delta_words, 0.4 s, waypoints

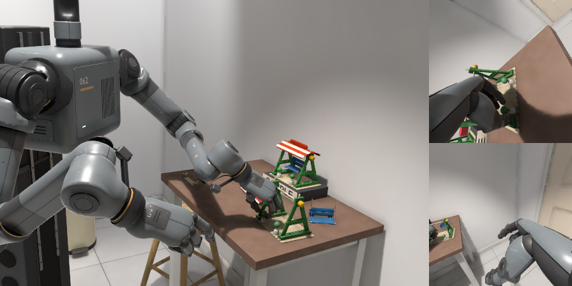R -36 387 664, 21 77 61, 95 -1 -32, 50, tips 17 1 124, 28 92 125, 6 44 75, -13 40 67. L 173 533 1091, 21 87 45, -90 -1 44, 22, tips 16 -27 124, 25 -66 125, 6 -65 125, -13 -41 63. Base. Camera 579, 1 29 96, 100 -5 0

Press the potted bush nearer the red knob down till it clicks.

R right 0 open 1t500500499i500501500m500500500r500500500 L left 1 up 10 near 1 tipnear 9 tipleft 4 open 1t500500500i500500500m500500500r500501503 B500500500
